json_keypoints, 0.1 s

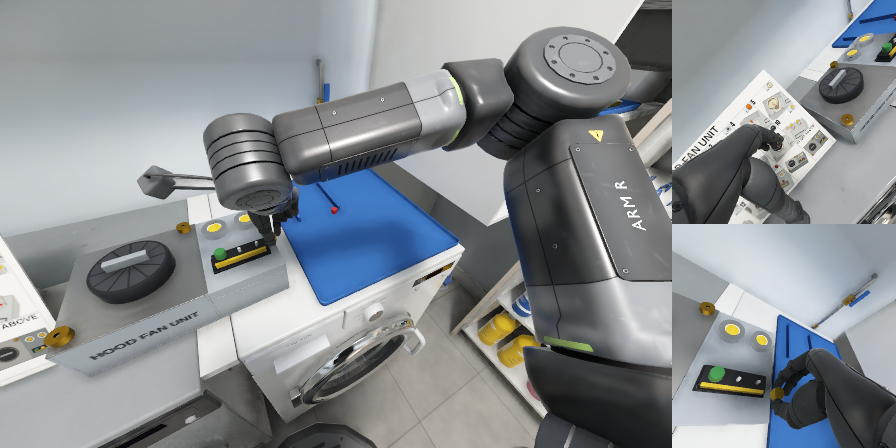R 459 -30 143, 0 0 -100, 98 -21 0, 11, tips 14 32 124, 24 60 125, 6 57 125, -10 42 58, -22 41 52. L 331 422 204, 0 0 -100, -100 9 0, 96, tips 15 12 123, 21 -106 124, 4 -106 125, -13 -107 122, -28 -104 102. Base. Head -20 35. Camera 141 -28 445, 69 -28 -67, -34 -94 5
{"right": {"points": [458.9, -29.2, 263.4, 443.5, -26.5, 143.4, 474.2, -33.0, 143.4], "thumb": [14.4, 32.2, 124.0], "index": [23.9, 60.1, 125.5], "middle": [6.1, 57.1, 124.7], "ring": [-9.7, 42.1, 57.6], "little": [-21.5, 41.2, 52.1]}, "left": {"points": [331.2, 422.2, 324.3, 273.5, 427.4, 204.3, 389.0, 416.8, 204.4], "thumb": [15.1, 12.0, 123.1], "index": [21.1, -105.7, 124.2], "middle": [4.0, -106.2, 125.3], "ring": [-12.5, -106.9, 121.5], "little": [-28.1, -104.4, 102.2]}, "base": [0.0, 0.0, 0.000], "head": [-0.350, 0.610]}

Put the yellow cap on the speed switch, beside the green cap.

{"right": {"points": [465.9, 13.5, 272.6, 456.1, 14.3, 152.5, 476.1, 13.3, 152.6], "thumb": [15.6, 38.9, 122.1], "index": [23.1, 55.3, 124.2], "middle": [6.0, 55.7, 124.2], "ring": [-9.8, 42.5, 58.2], "little": [-20.8, 41.3, 52.7]}, "left": {"points": [330.8, 422.2, 323.9, 273.3, 427.4, 203.8, 388.9, 416.8, 204.1]}, "base": [0.0, -0.1, 0.000]}
